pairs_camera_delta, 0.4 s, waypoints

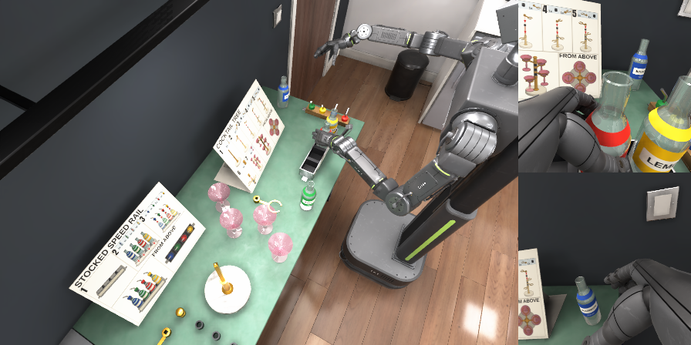R 307 -532 1447, -47 85 23, -77 -52 36, 81, tips 13 -11 103, 18 88 105, 3 90 105, -10 90 102, -23 85 87. L 302 -180 1411, 26 -24 94, 95 26 -19, 54, tips 13 -6 105, 17 -72 105, 3 -74 105, -10 -71 102, -23 -68 92. Base. Camera 1205, -3 -54 -84

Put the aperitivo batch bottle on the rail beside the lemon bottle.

R: position x=+0 y=+0 z=+0 rotation rx=+0.0 ry=+0.0 rz=+0.0 thumb thumb_x=+0 thumb_y=-1 thumb_z=+0 index index_x=+0 index_y=+1 index_z=+0 middle middle_x=+0 middle_y=+0 middle_z=+0 ring ring_x=+0 ring_y=+0 ring_z=+0 little little_x=-1 little_y=+3 little_z=-2 | L: position x=-8 y=+12 z=-25 grip=+23 thumb thumb_x=+0 thumb_y=+14 thumb_z=+0 index index_x=+0 index_y=-12 index_z=+0 middle middle_x=+0 middle_y=-14 middle_z=+0 ring ring_x=+0 ring_y=-13 ring_z=+0 little little_x=+0 little_y=-13 little_z=-3 | base forward=+0 left=+0 turn_left=+0.0
